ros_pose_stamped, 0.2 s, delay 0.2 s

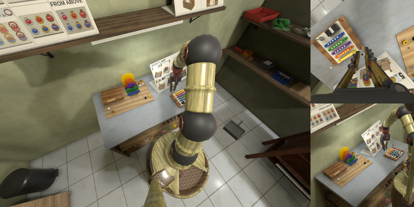R 506 -293 121, 1 1 -100, 50 87 1, 15. Base. Camera 37 153 868, 46 -26 -85, -49 -87 0
pose: {position: {x: 0.5061, y: -0.2929, z: 0.1214}, orientation: {x: 0.256, y: 0.967, z: 0.006, w: 0.001}}
gripper: {position: 0.0151}
base: {forward: 0.0000, left: 0.0000, turn_left: 0.000}

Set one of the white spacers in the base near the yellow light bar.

pose: {position: {x: 0.5043, y: -0.3013, z: 0.1093}, orientation: {x: 0.254, y: 0.967, z: -0.001, w: 0.003}}
gripper: {position: 0.0001}
